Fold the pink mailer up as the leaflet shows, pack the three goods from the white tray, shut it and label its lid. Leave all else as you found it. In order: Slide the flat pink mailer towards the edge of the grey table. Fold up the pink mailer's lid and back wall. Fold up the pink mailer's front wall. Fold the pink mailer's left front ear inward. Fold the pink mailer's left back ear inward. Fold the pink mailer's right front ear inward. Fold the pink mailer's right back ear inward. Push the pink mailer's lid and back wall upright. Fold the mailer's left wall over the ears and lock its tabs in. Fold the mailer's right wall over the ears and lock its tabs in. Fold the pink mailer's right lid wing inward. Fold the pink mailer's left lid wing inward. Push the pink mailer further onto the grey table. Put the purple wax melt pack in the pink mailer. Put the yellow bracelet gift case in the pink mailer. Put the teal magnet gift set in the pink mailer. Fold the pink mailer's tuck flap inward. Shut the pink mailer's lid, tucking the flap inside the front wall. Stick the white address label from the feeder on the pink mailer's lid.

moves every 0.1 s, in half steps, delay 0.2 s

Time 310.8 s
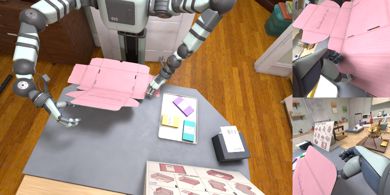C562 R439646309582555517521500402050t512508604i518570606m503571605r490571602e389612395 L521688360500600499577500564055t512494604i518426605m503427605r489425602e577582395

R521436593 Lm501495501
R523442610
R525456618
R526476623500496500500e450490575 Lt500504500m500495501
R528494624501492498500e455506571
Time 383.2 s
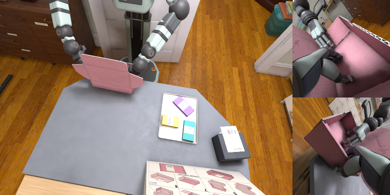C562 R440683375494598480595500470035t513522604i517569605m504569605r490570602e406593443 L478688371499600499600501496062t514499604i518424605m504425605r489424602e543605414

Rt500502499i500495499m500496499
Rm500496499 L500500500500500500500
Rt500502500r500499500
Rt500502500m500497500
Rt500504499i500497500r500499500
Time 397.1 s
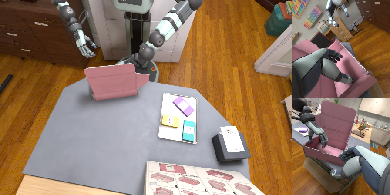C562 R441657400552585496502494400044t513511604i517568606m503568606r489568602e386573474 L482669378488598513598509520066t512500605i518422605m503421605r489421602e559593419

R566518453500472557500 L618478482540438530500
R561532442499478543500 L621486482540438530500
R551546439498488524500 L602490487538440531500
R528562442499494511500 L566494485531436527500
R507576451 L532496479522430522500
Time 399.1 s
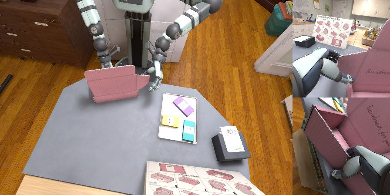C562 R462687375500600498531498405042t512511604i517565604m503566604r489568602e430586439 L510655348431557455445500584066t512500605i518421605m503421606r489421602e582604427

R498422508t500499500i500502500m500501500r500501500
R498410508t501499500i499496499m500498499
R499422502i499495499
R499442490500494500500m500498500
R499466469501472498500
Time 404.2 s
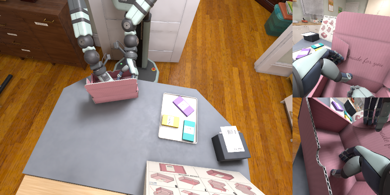C562 R462686360500600499566499425044t513512605i517569606m503568605r489569602e428600435 L482656350443558441428500569049t512492604i518432605m503429606r489429603e523580426

Rt500498500
hold
Li500499500
Li500501500
L499500506500502500500t500499500m500501499r500501500
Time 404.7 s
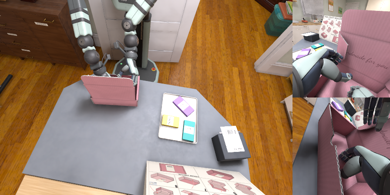C562 R462686360500600499566499425045t512511605i517569606m503568605r489569602e428599435 L482656350443558441428500569051t512492604i518426605m503429606r489429603e523579426

Rm500501501 L500500528500508500500r500502500
Rt500498500i500501500m500502501r500501500 L503500555500514500500t501494500i500504501m500502500
Ri500502499m500502500 L522500566500526500500t501487499i500508501m500504500
Rt500498500r500502500 L548500562500536500500t501480497i500512499m500506499
Rr500501500 L571502550502540501500t500503500i500501500m500501500
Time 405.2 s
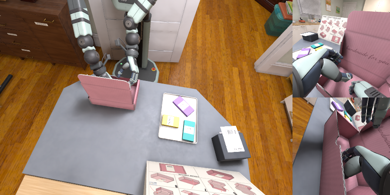C562 R462686360500600499566499425045t513511605i517569606m503569605r489569602e427599435 L482656354441558443431500572050t512491604i518427605m503430605r489430603e525577427

Rt500499500 L580500537502538501500i500498500m500498500
L573496530500536496500
L541494533501536478500e554484526
R495498504 L506496538505534459500
R489494512502502501500 L487502548506532448500
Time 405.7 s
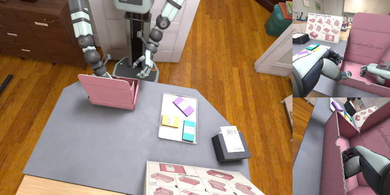C562 R463686360500600499566499425049t512509605i517571605m503570605r489571602e428599435 L499657369426559468460500592043t513488604i518432605m503432605r489431603e555571431

R484476516502504501500 L482506559505530443500
R485434514500510500500 L479510564504526445500
R482400515500516500500 L469514570505526447500
R473402524500522500500 L445516579505524450500
R460422542500528500500 L426522582505524450500e376496547
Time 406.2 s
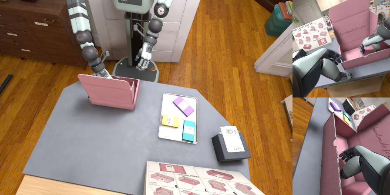C562 R460680362500600500563500423049t512508605i517571605m503570605r489571602e426592437 L497659383455589490490506599045t513490604i518432605m503432605r489431603e541559442

R437452577500536500500 L428530569504524452500e405514524
R430474603500538500500 L443536551502520460500e433528496
R440492604502528501500 L471550530501510478500e466540462
R457504588502516501500 L495556513e490546441
R470512568502512501500 L502548504e499542446
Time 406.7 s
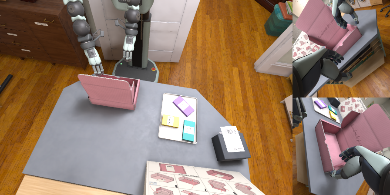C562 R447662378500600499539499408049t512508605i517571605m503570605r489571602e419569453 L482667402497600500515501599045t513490604i518432605m503432605r489431603e513559451

R481524549502510501500 L503532499
R490560529502506501500 L502514501
R497578514
R501552505500500500500 L501500503
hold
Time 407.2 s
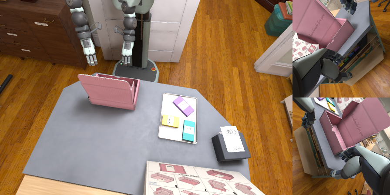C562 R438669394500600500528500404049t512508605i517571605m503570605r489571602e412566459 L481677403500600500515500599045t513490604i518432605m503432605r489431603e511567441

hold
R502496504
hold
hold
hold
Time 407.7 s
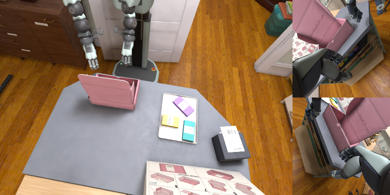C562 R438676395500600500528500404049t512508605i517571605m503570605r489571602e412570455 L481677403500600500515500599045t513490604i518432605m503432605r489431603e511567441

R501498503
hold
hold
hold
R533512494500510500500i500499500r500499500 L531512467500510500500
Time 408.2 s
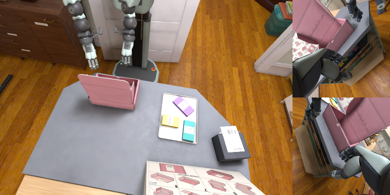C562 R438675395500600500528500404049t512508605i517571605m503570605r489571602e412570455 L481677403500600500515500599045t513490604i518432605m503432605r489431603e511567441

R563526487500518500500t500501500r500498500 L558524432502518501500
R571528481499520502500t501506499i500496500m500498500 L565528422501520503500
R560522479499522502500t500501499i500498500m500499500 L553524431499520502500
R538518482500520500500t500503500i500497500m500499500r500499500 L532516444499518502500
R519514483500516500500t500499500i501500500m500499500 L517512454500516500500
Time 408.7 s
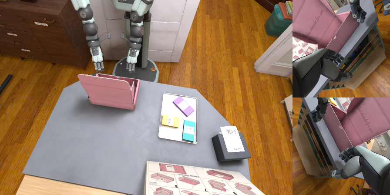C562 R448680392500600500517500401048t513510605i517569605m503570605r489569602e423573449 L490682392500600501526499597045t513490604i518432605m503432605r489431603e523571432

R507510476500510500500 L507508460498510499500
R502508464i500501500 L502506460
R504504449 L504504449500502500500
R510502439 L506502437
R513500434498502499500 L511500433
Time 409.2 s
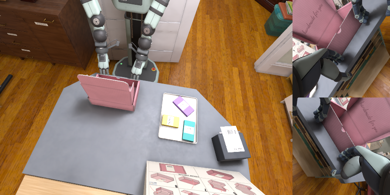C562 R454684385500600500504500400044t513511604i518568605m503568605r489569602e431578444 L496686378500600500536500593045t513490604i518432605m503432605r489431603e532577425

R513498434 L512498431499502502500
R511498440 L508498438
R508498449499500502500 L506498448
R506498462 L504498461
R506494478 L505494480
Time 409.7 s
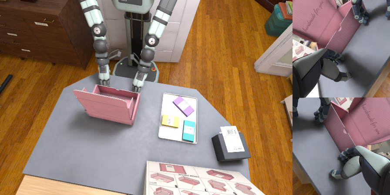C562 R457684367500600500503500400045t513511604i517568605m503568605r489569602e435587439 L499686359500600500538500593045t513490604i518432605m503432605r489431603e535584421

R508480518 L507480520
R510462559498502499500 L513460558
R503448580500504493500 L522446579502494508500
R494444584498508487500 L532438585505490515500
R477446581498510483500e440440544 L546432581507488520500
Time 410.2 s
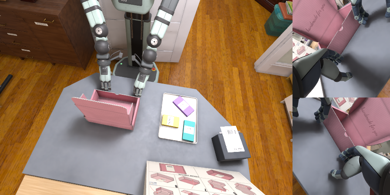C562 R459682364500600500503500400045t513511604i517568605m503568605r489569602e437584440 L501684357500600500538500593045t513490604i518432605m503432605r489431603e537581422

R456446581499512481500e421444554 L562426577508486523500
R432446583501512482500 L575420578509484524500
R420444583501510482500 L584418578509486524500
R438458564499508486500 L560440557506492517500
R460476537500504493500 L530468529502496508500
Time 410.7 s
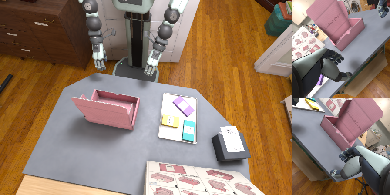C562 R451666389515599498493499400045t513511604i517568605m503568605r489569602e419566455 L515663381480598504526501597045t513490604i518432605m503432605r489431603e561563440

R466488520502502497500 L519484511502496504500
R469490514502502497500 L518486508
R472486521500504496500 L518484513502498504500
R472482528499504495500 L520480518
R471482527499502495500 L519482520501498503500e509494524
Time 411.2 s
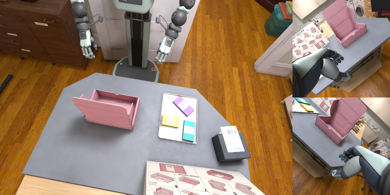C562 R439659399523597497489499401045t513511604i517568605m503568605r489569602e405562469 L525654390470595506521500598045t513490604i518432605m503432605r489431603e575560455

R470484524500502496500 L515488518502498504500e438460515
R470486520 L514486512502498504500e386442506
R470490515499502497500 L506488506e421466501
R478492515499502497500
R482490515499502497500
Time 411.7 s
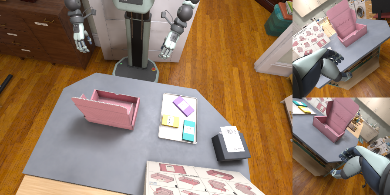C562 R431654406526596496487499401045t513511604i517568605m503568605r489569602e397561479 L529649394467594507519499598045t513490604i518432605m503432605r489431603e565553461

R485488514499502497500
R482488515
R479490516501502498500 L499498502
R478490515
R479490513499502497500
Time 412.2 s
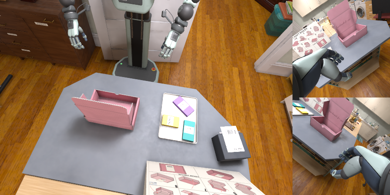C562 R425652409529596495485499401045t513511604i517568605m503568605r489569602e392562486 L530649394466594507519499598045t513490604i518432605m503432605r489431603e562552461

R478490515499502497500
R480488514499502497500
R480490514
R479490516501502498500
R486492513502500497500e449548529
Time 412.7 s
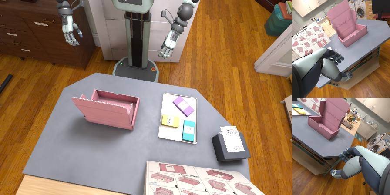C562 R419649412531595494483499401045t513511604i517568605m503568605r489569602e387563494 L529649394467594507519499598045t513490604i518432605m503432605r489431603e562552461

R489492512499498497500e402610531
R480492511498502499500e415612528
R482494508e463556513
hold
hold
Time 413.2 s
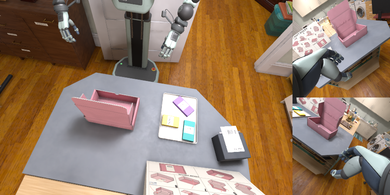C562 R414647416534594494482500402045t513511604i517568605m503568605r489569602e372581502 L529649394467594507519499598045t513490604i518432605m503432605r489431603e562552461

R505498503500500500500
hold
hold
hold
hold
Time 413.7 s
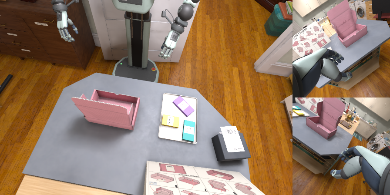C562 R414647416534594494482500402045t513511604i517568605m503568605r489569602e370583503 L529649394467594507519499598045t513490604i518432605m503432605r489431603e562552461

L502498501
hold
hold
hold
B503502499
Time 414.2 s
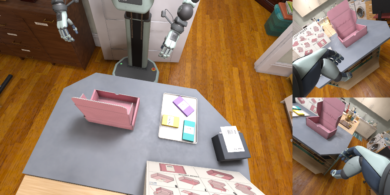C562 R414647416534594494482500402045t513511604i517568605m503568605r489569602e370583503 L529649394467594507519499598045t513490604i518432605m503432605r489431603e562552461

B510508496
B521516493
B532523489
B540529487
B546534484
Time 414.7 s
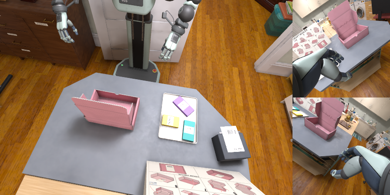C562 R414646413534594493480499402045t513511604i517568605m503568605r489569602e373582499 L529648390467594507520500598045t513490604i518432605m503432605r489431603e564552455

B548535483
B548535484
B544532485
B539528486
B531523489
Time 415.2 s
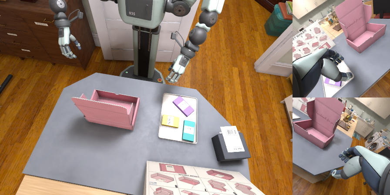C562 R423647386533594491474500403045t513511604i517568605m503568605r489569602e385582478 L536649355467594510526499596045t513490604i518432605m503432605r489431603e573552423

B521516493
B510507497
hold
hold
R497500505
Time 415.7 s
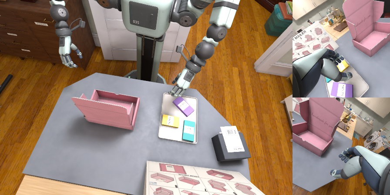C562 R426647374533594490471500404045t513511604i517568605m503568605r489569602e392583466 L538649340467594511529499596045t513490604i518432605m503432605r489431603e578552404

hold
hold
hold
hold
hold
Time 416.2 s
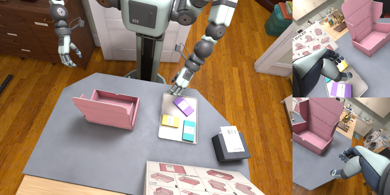C562 R425647374533594490471500404045t513511604i517568605m503568605r489569602e391583465 L538649340468594511529499596045t513490604i518432605m503432605r489431603e578552404

hold
L539538492488532484500i500499500
L579578483477566468500t500504500i500496500m500496500r500496500
L595594478474576465500t500507500i500492500m500493500r500493500
L591588483475572467500t500510500i500490500m500490500r500490500
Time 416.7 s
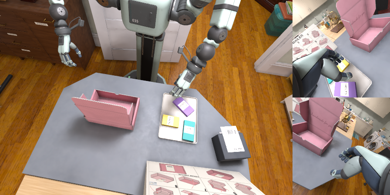C562 R425647375533594490471500404045t513511604i517568605m503568605r489569602e391583466 L543654340478597510544501590046t513490604i518432605m503432605r489431603e579554401

L554552494482546478500t500511500i500489500m500489500r500489500
L519516504
hold
L498496503
hold
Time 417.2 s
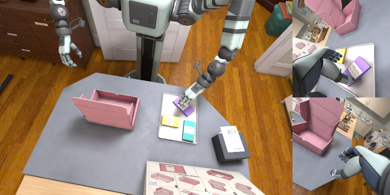C562 R425647375533594490471500404045t513511604i517568605m503568605r489569602e391583466 L560670337500600500578500563072t513503604i518418606m503418605r489418603e586564389

hold
L503500499
hold
hold
L503528502
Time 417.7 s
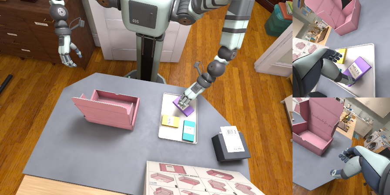C562 R425647374533594490471500404045t513511604i517568605m503568605r489569602e391583466 L560670336500600500577500563073t513504604i518418606m503418605r489417603e586564389

L506556501500498500500
L507560500
L503552499
L501546503
L501536503499500502500
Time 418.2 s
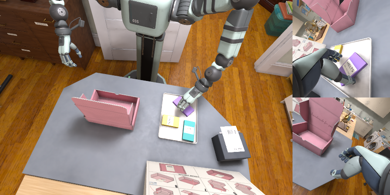C562 R425647374533594490471500404045t513511604i517568605m503568605r489569602e391583466 L561680336500600500577499564073t513504604i518418606m503418605r489417603e588570383

L501520503
hold
hold
hold
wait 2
L501498503
